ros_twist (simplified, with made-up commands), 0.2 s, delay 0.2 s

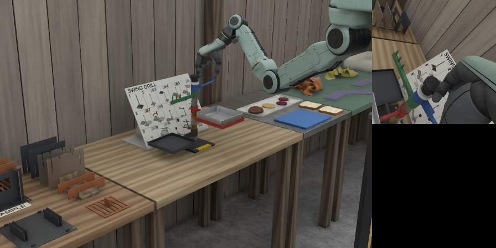R 760 -127 340, 4 2 -100, 81 59 4, 30, tips 20 21 148, 19 88 149, 8 53 89, -13 49 80. Base. Camera -573 1680 887, 59 -74 -33, -78 -63 0

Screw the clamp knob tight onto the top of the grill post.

twist: {linear: {x: 0.006, y: 0.033, z: 0.001}, angular: {x: -0.02, y: 0.00, z: 0.60}}
gripper: {position: 0.027}
thumb: {thumb_x: 0.000, thumb_y: 0.000, thumb_z: 0.000}
index: {index_x: -0.003, index_y: 0.011, index_z: 0.001}
middle: {middle_x: 0.000, middle_y: 0.000, middle_z: 0.000}
ring: {ring_x: 0.000, ring_y: 0.000, ring_z: 0.000}
cmd_vel: {linear: {x: 0.000, y: 0.000}, angular: {z: 0.00}}
